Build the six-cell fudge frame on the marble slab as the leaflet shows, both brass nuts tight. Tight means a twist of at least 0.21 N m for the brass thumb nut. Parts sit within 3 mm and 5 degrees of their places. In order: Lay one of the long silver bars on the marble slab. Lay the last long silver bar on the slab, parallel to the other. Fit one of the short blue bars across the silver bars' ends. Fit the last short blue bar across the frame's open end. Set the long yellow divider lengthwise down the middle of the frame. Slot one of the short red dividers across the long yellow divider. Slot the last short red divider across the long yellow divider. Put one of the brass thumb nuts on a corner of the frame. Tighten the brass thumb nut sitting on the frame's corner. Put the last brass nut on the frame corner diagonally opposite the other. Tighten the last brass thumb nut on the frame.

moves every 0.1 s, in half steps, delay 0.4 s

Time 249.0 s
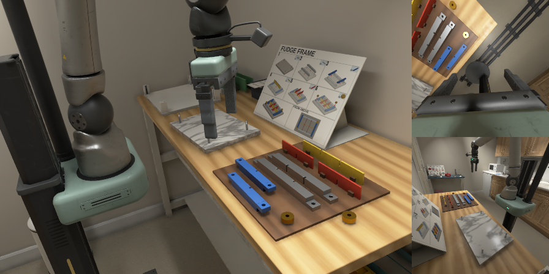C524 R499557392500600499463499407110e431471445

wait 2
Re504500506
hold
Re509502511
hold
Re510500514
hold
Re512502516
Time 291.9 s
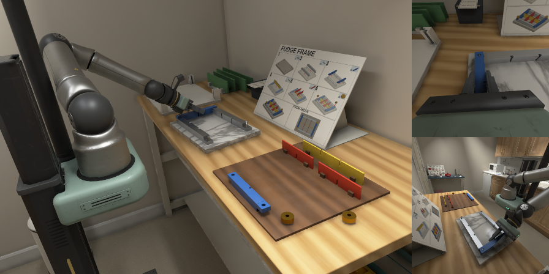C524 R482615572572560534546496411024e368529530

R498500499
hold
R500502500502500501500
R500504500
R500504500
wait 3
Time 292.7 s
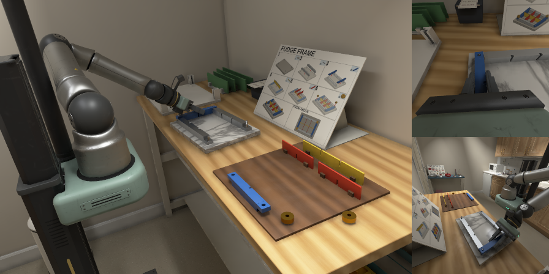C524 R482616572572560535546497411024e368529530

R498502499502500501500
R498504499504500501500
R498506499504500501500
R500506500504500499500
hold
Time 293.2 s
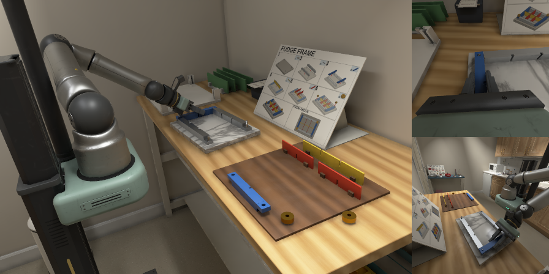C524 R482616572572560535546497411024e368529531

hold
R500500500500500500500
hold
hold
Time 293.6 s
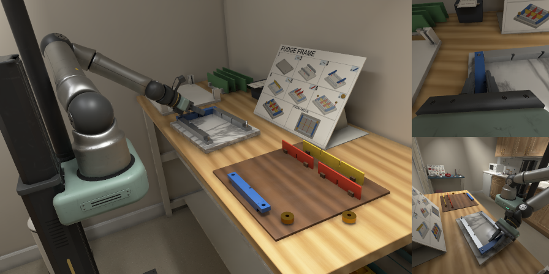C524 R482616572571561536546500411024e369529531

hold
hold
hold
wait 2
R500500500500500500512
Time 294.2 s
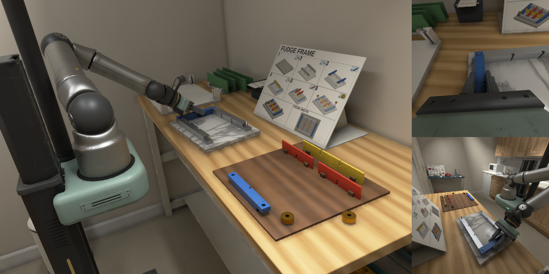C524 R482617572571561536546500411024e370528531

hold
hold
hold
R500498500
R500484500501500498500
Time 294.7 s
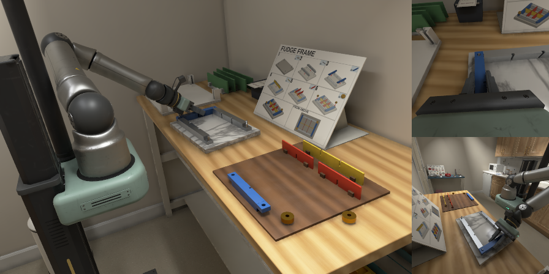C524 R482617572570561536546500411035e370528531

R501466496501502496500
R511456474501508498500
R525454447500518500506
R540464423499528502500e514464488
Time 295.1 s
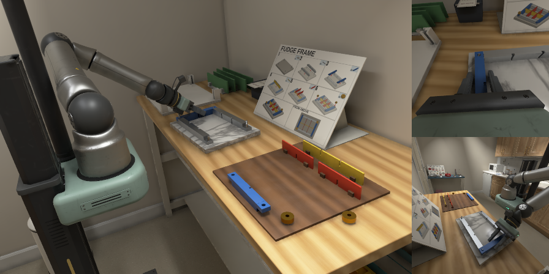C524 R482616572571561536546500411036e370528531

R548478404499534502500e516480497
R551488395499536502500e520486502
R550492392499536502500e527488507
R547494393499536502500e534486511
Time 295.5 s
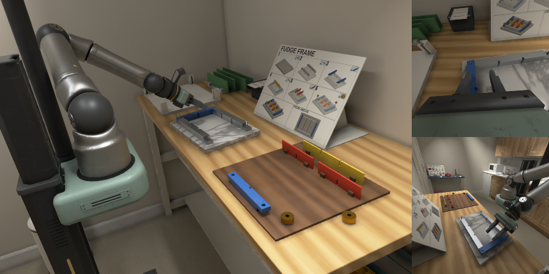C524 R486607564574560529537500407042e370521527

R543496392499538502500e542482512
R541498392499538502500
R538498388499536502500
R534498387499536502500
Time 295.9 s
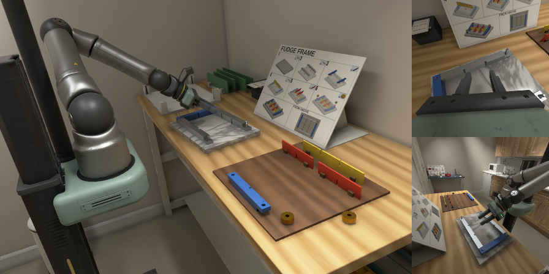C524 R496604541579561508511500401042e375517527

R532498388501536503500
R529498390501536503500
R526498387499536502500
R522498385499536502500
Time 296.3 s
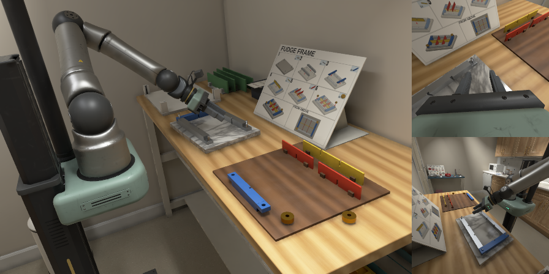C524 R504603516577563486482500402042e385513529

R520498387501536503500
R516498385501536503500
R512498384499534502500
R510498385499534502500
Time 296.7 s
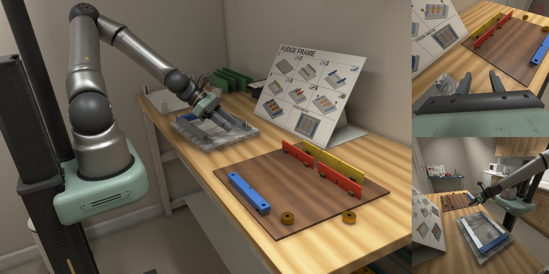C524 R510603490569564466456500410042e400509531

R510498385502534501500
R508500385502534501500
R505502386499534502500
R505508388499534502500
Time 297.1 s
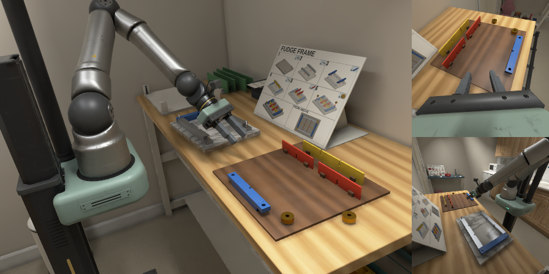C524 R512603465556565450434500425042e417506529

R504516390502532501500
R504522403502526501500
R504530423502520501500
R505534453500512500500
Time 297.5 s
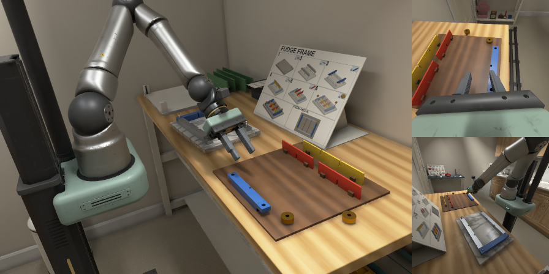C524 R513603436538566436414499448042e444504522

R504534476
R503524490500502500500
R501514496
R501508498
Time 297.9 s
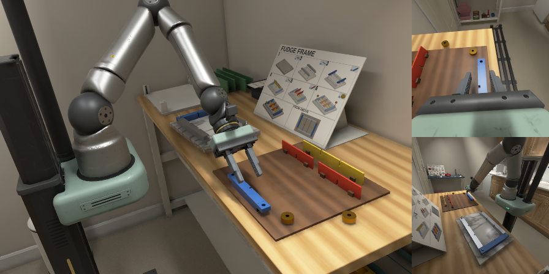C524 R514609419528567432408500462042e459508516

hold
hold
hold
R504512495
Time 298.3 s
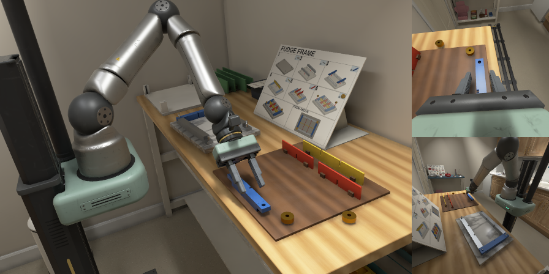C524 R514613417527567431407500463042e465514517

R506524489
R506526487
R506520489501498498500
R504514493
R502508494e506518506
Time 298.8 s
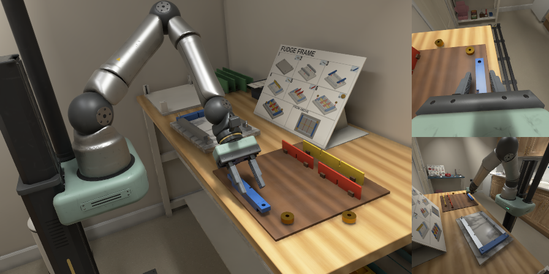C524 R514615416527567431407500463042e467516517

R501504496e503510503
R500502500500500500460e502504501
R500500500500500500460e500502500
R500500500500500500475e500502500
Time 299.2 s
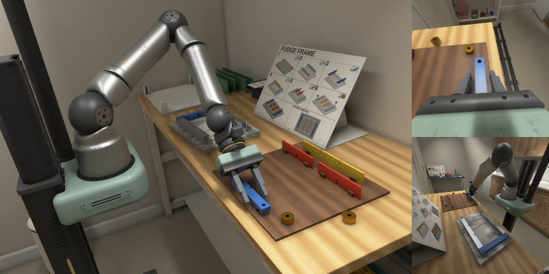C524 R515619414528567431407500463042e471523519

Re500502500
R500498500
R500480500
R501458503
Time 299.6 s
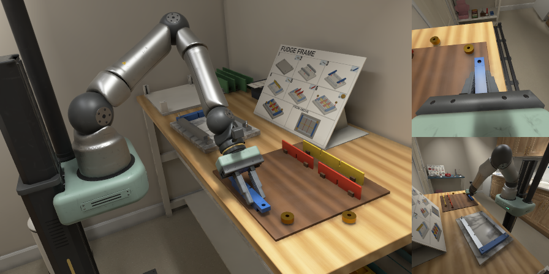C524 R516620414528567432407500462024e471524519

R505440516500494500500
R514432536500484500500
R521442564500472500500
R530460588501462498500
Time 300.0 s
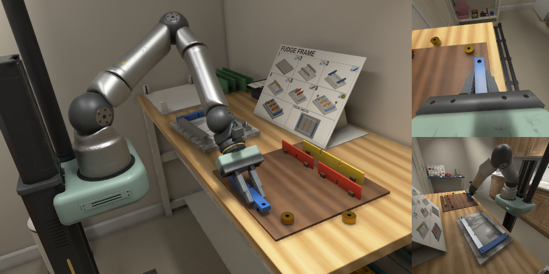C524 R516618414528567431407500462024e470523519

R532474601499456497500
R530484602501454498500
R528492602501454498500
R524496602501454498500
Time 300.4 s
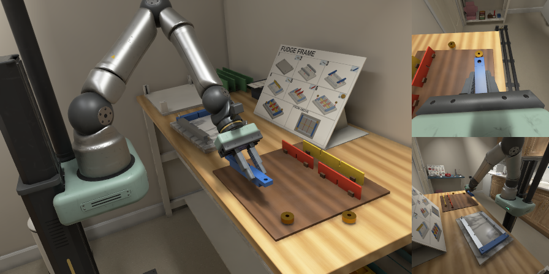C524 R519605422536567436413500451024e458508517

R517496604501454498500
R511498602501454498500
R503500602502454501500
R498498602502454501500e448526523
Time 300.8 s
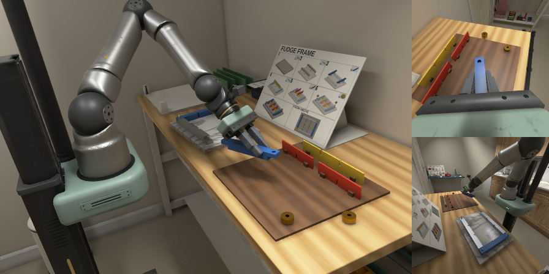C524 R526601444557567452434501425024e443512528

R490498602503454499500e449528521
R484500602501454498500
R478502600503454499500
R474502599503454499500
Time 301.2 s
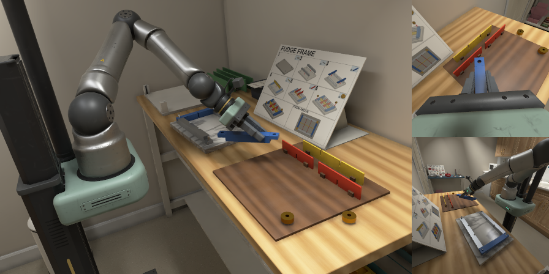C524 R529601467571566475465502406024e430519536

R469504597502454501500e460512506
R463508595502454501500
R464512585502458501500
R468516572502466501500
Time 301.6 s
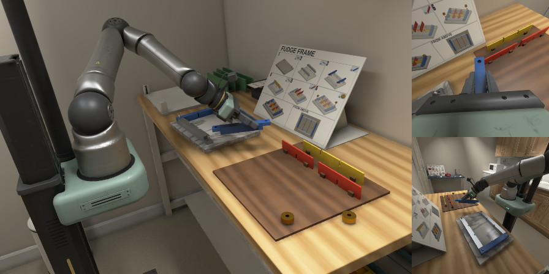C524 R526601493576565505504504400024e417524541

R476520553502474501500e489520509
R484524537500482500500
R492522518
R496516505500498500500
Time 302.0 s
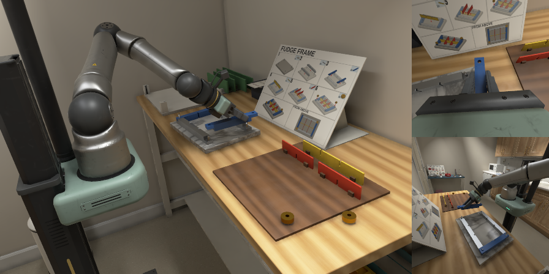C524 R520603511571565528533504406024e411526542

R498512499
R501506498
R501502498
hold
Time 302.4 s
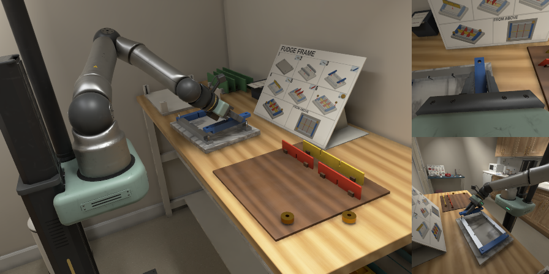C524 R516607520567564538546505411024e409531544

hold
R498500499499500502500
R498502499
R499504497499500502500
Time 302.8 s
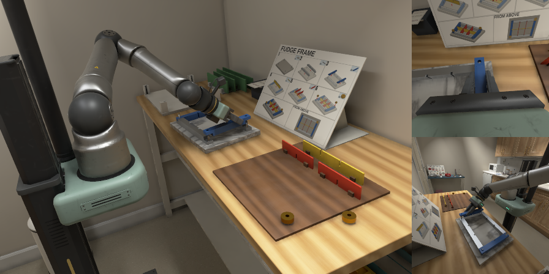C524 R516609520566564538546505411024e410533544

R501508498
R501510498
R501510498
R499510497
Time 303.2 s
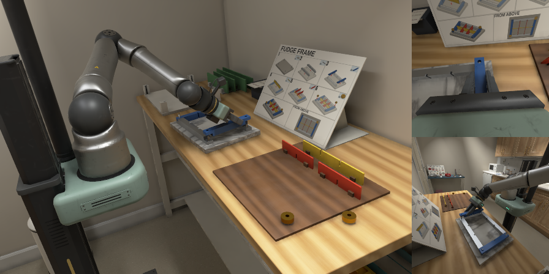C524 R516610520566565538546505411024e411533544

R500510500
R501510498
R501510498
R499510497497500501500
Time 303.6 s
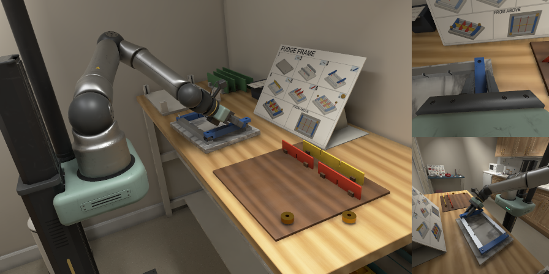C524 R516612519566565538546505411024e412535545

R501510498491500501500
R501510498489500501500
R501506498e492512504
R501504498497500501500
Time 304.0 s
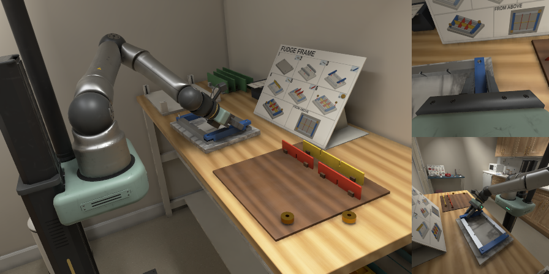C524 R516615519566565538546505412024e412536546

R501504498
R501504498
hold
hold
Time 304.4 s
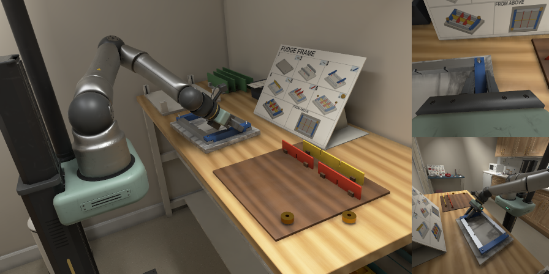C524 R516616519565568534546501411024e411538546

R500500500
hold
hold
hold
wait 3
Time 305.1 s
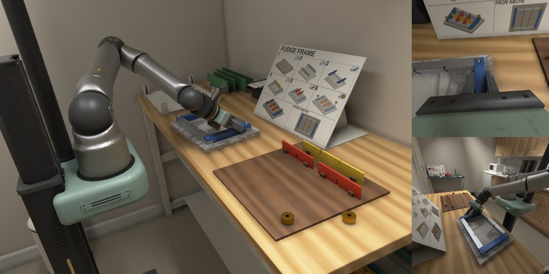C524 R516617519565568534546501411024e411538546

hold
R500500500500500500512
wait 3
R500498500
R500484500
R503468499
R513458487500508500500
R524458476501518498490
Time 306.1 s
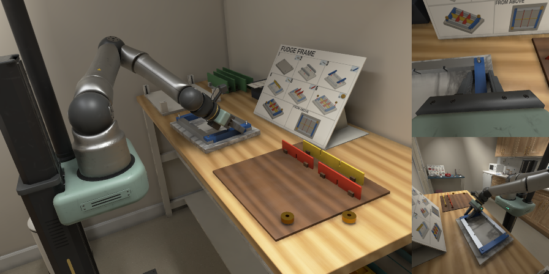C524 R516617519565568534546501411036e411539546

R534466467501526498500e502478492
R541476459501532496500e509490497
R546486454499534496500e520492498
R546490454499536496500e524492497
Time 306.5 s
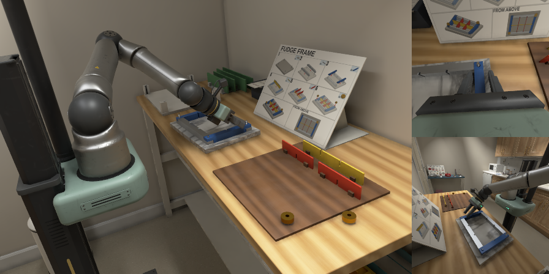C524 R517611518566568533544501410036e411532544

R544492455501536496500e526494498
R543492453501534496500e530494497
R543494453499534497500e533490494
R544496455499536497500e536486493
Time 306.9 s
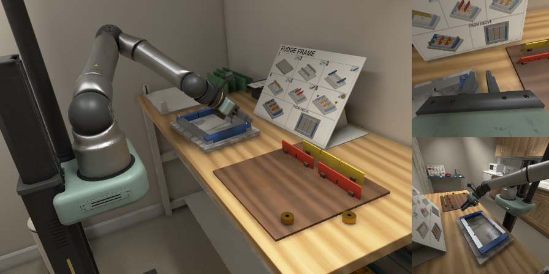C524 R527605508574566514519500402026e415528543

R542496455499536496500e542482488
R542496455499534496500
R540496454499534496500
R540498454499534497500
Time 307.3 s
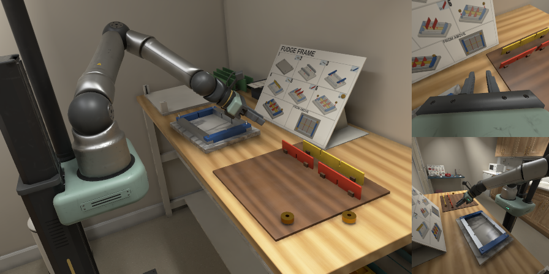C524 R537604497576564494492500400026e422525541

R540498454499534497500
R540498454499534497500
R540498454497534497500
R540498454497534497500
